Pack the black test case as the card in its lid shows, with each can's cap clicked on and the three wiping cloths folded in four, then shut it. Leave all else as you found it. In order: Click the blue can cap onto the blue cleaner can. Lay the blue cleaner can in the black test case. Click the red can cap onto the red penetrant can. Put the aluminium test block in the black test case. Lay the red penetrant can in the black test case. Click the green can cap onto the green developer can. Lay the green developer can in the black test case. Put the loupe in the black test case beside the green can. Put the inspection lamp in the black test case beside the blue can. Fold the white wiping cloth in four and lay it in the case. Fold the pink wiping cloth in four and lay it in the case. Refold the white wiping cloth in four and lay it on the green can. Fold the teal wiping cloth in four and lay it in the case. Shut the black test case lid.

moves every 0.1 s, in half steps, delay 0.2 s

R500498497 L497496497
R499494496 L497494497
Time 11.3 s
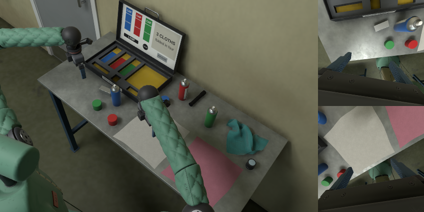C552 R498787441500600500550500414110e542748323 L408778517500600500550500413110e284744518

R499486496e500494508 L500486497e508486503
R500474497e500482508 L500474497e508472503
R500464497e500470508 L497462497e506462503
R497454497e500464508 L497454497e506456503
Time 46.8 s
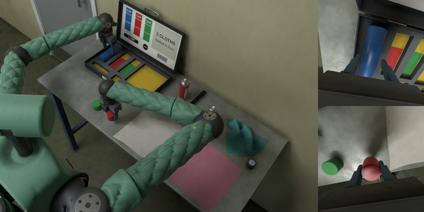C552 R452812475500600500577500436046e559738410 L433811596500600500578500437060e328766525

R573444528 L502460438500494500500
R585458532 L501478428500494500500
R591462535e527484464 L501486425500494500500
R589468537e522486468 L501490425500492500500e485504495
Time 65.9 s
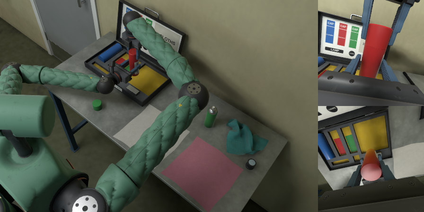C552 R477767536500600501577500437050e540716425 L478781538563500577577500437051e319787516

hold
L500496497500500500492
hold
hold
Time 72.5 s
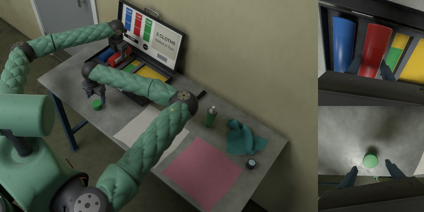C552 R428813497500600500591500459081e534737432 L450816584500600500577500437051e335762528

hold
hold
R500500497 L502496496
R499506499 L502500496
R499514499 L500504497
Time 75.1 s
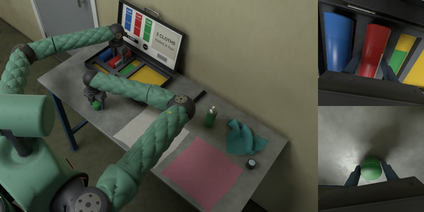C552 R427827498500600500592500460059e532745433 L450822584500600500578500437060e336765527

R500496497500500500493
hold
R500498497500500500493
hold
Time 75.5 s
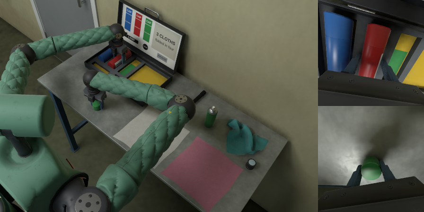C552 R427827498500600500592500460049e532745433 L450822584500600500578500437060e336765527

R500496497500500500493
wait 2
R500482497 L500484497
R500466497 L500470497
R500444497 L500454497
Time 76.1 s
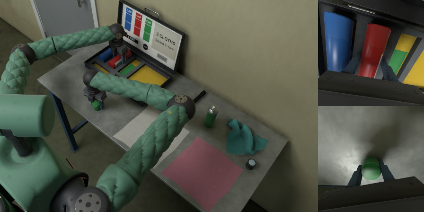C552 R427826498500600499592499460047e532744433 L450822584500600500578500437060e336765527

R502428496 L500442494
R512412492e510456493 L499428490e513478507
R526408484 L498426483501500499500e501476504
R550424472 L499440482510500493500
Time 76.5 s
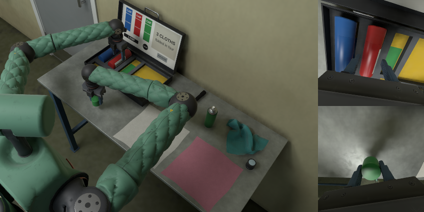C552 R428812497500600500592500460047e534737432 L450811583500600500578500437060e335761528

R572448460 L502458482517500486500
R586462454 L501470480520500484500
R588468453e568486438 L501472477522502482500
R589470452 L501472475523502481500
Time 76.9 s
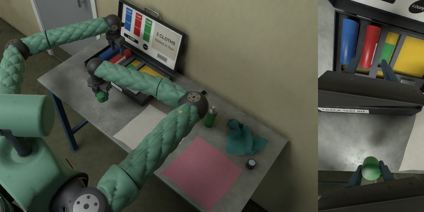C552 R442800490500600500592500460047e547729422 L449801580508599510578500437060e328758527

R586472452 L499472473522500482500
R588472453 L497474473522500482500
R589472452e557488427 L498474472522500482500
R586472452 L501474472522500482500e466498488
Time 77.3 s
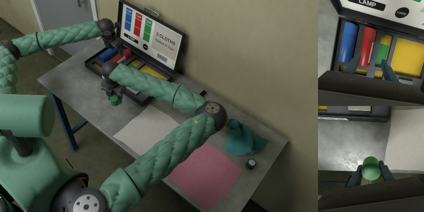C552 R460794481500600500592500460047e561726406 L449796574521594526577500437060e317757523

R586472452 L501474472522500482500
R588472453 L501474472522500482500
R588474453 L502480470522500482500
R589472460 L507478469522500482500
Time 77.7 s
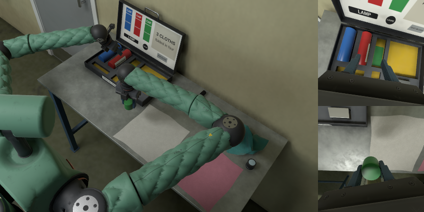C552 R479789471500600500592500460047e573722388 L449791569533585541578500437060e308756520

R594474466501502499500 L507478466522500482500
R600480480501506499500e532496426 L511482462522502482500
R599488494500508500500 L514484459522500482500
R600492507500508500500 L518488455522500482500
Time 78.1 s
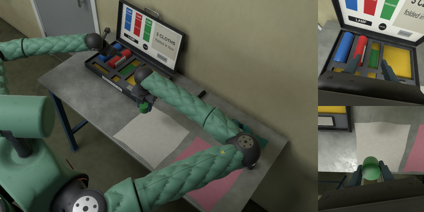C552 R499784464500600500591500458047e582721369 L451788562543573553577500437060e302757517

R602494511500510500500 L521490455522500482500
R603492513500510500500 L523490454522500482500
R602492511501510499500e509504469 L523488454523500481500
R600492510501510499500e506498475 L523490451523500481500
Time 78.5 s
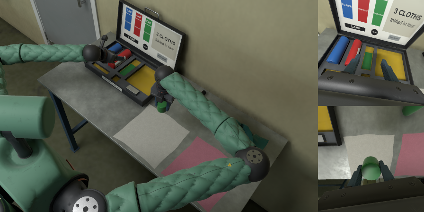C552 R520783467499600500588500452047e586723358 L455786553552557564578500437060e300761515

R599492511501510499500 L521490453522500482500
R600494513500508500500 L521490453523500484500
R603494513500508500500 L521490453523500484500e521534502
R602494511500510500500 L523490451522502482500
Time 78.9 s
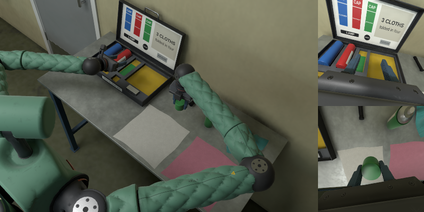C552 R541782469500600500584500446047e588722351 L459784544558539572578500437060e302767515

R600492510501510499500 L521488453522500482500
R602492511501510499500 L520490451523500481500
R600492513501510499500e498502507 L520488451523500481500
R589498513500508497500 L518490455520500484500
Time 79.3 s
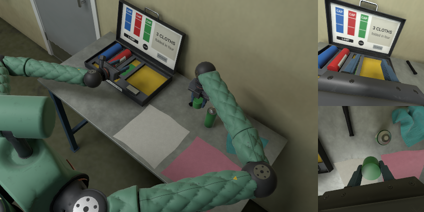C552 R563781472499600500580501440047e589724347 L464783534562519576577500437060e306775514

R573504508500506497500 L517490462517500486500e530538499
R545518504500504500500 L512492469514500489500e525528501
R517524500 L508494479510500493500
R501518499 L503496486504500496500
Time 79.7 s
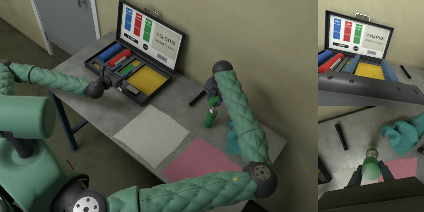C552 R578783475500600500577500436047e589724348 L467781527563503577577500437060e310782514

hold
hold
hold
R500498497
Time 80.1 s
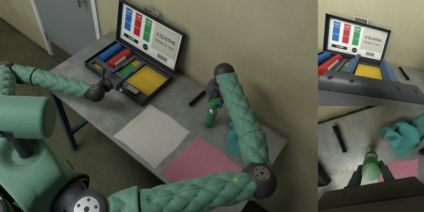C552 R579785475500600500577500436047e589725348 L468781525563501577577500437060e311783514

R500498497
L500500500
hold
hold
L500498497
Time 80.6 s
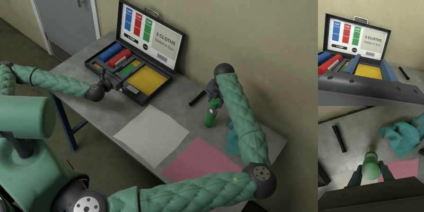C552 R579786475500600500577500436047e589725348 L468781525563501577577500437060e311783514

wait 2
R500500497
R499504499
R500510500
R500514500
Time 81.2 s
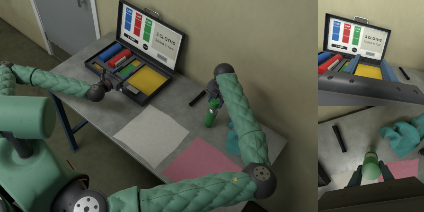C552 R579786475500600500577500436047e589726348 L468782525563501577577500437060e311783514

R501518499
R501520499501498499500
R499520499
R499520499500500500500
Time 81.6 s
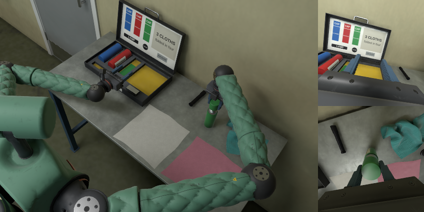C552 R579790475500600500578500437048e589728348 L468782525563501577577500437060e311783514

R500518497500500500504
R500516497
R500510497500500500504
R499508499
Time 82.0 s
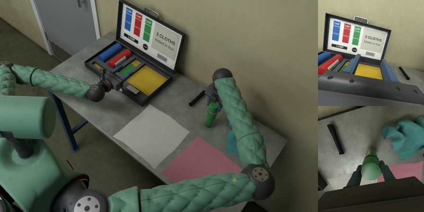C552 R579795475500600500578500437050e589730348 L468782525563501577577500437060e311783514

hold
R499500496500500500504
R500496497e497498514
hold
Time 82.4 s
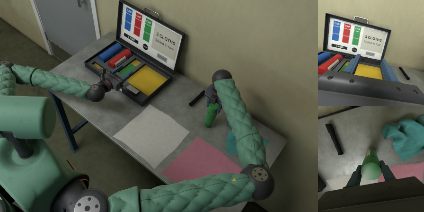C552 R579796475500600500578500437050e589731349 L468782525563501577577500437060e311783514

hold
hold
hold
R500500497
R500504497
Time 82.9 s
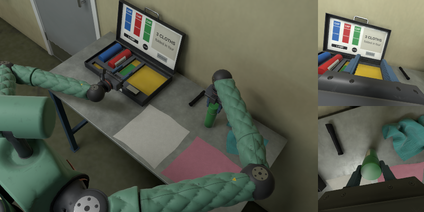C552 R579796475500600500578500437051e589729349 L468782525563501577577500437060e311783513

R500506497
R500506497
R497506497
R497510497
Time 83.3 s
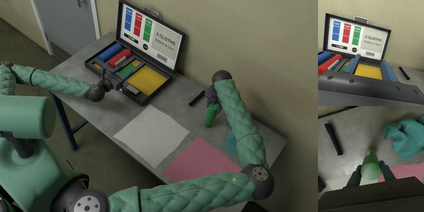C552 R579797475500600500578500437051e589730349 L468781525563501577577500437060e311783513

R500512497
R500516497
R500520497
R500522497
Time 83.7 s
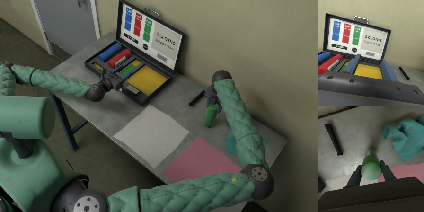C552 R579797475500600500578500437051e589730349 L468781525563501577577500437060e311783513

R500526497
R499528496
hold
hold
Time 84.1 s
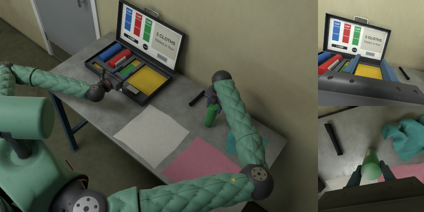C552 R579797475501600500578500437051e589731349 L468781525563501577577500437060e311783514

R499520496
R499512496
R499504496
R499498496
R499490496
